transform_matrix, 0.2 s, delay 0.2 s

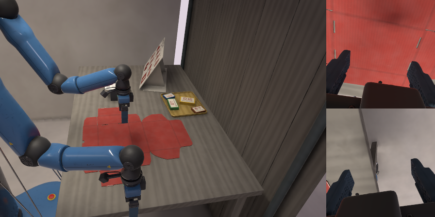R 507 -396 92, 0 0 -100, 0 -100 0, 94. L 531 45 161, 0 0 -100, 0 -100 0, 94. Base. Camera 432 -904 843, 25 79 -56, 97 -25 8
right matrix: 1.000 0.000 -0.001 0.507 0.000 -1.000 0.001 -0.396 -0.001 -0.001 -1.000 0.092; gripper: 0.094
left matrix: 1.000 0.000 -0.001 0.531 0.000 -1.000 0.001 0.045 -0.001 -0.001 -1.000 0.161; gripper: 0.094
base: 0.000 0.000 0.000

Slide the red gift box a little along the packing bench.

right matrix: 1.000 0.000 -0.021 0.505 0.000 -1.000 0.000 -0.337 -0.021 0.000 -1.000 0.085; gripper: 0.054
left matrix: 1.000 0.000 0.000 0.524 0.000 -1.000 0.000 0.062 0.000 0.000 -1.000 0.144; gripper: 0.054
